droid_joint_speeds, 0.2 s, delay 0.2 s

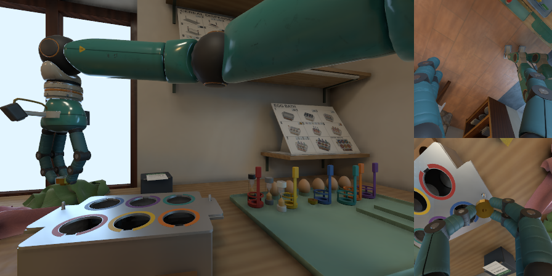R joints 110 42 -76 64 -83 93 -158, 605 -115 156, 0 -1 -100, 91 41 0, 18, tips 0 -18 144, 12 17 146, -12 18 146. L joints 124 136 -86 127 -69 105 -71, 246 470 242, 0 0 -100, 0 -100 0, 126, tips 0 75 145, 12 -74 147, -12 -74 147. Torso joints 439. Base. Head -46 0. Camera 167 -65 230, 70 -72 0, -72 -70 0

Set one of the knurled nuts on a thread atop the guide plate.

[-0.08, -0.01, -0.02, 0.06, -0.04, -0.08, 0.04, 0.97, 0.000, 0.000, 0.000, 0.000, 0.000, 0.000, 0.000, 0.000, 0.000, 0.00, 0.00, 0.00, 0.00, 0.00, 0.00, 0.00, 0.00, 0.000, 0.000, 0.000, 0.000, 0.000, 0.000, 0.000, 0.000, 0.000, 0.000, 0.000, 0.000, 0.00, 0.00, 0.00]
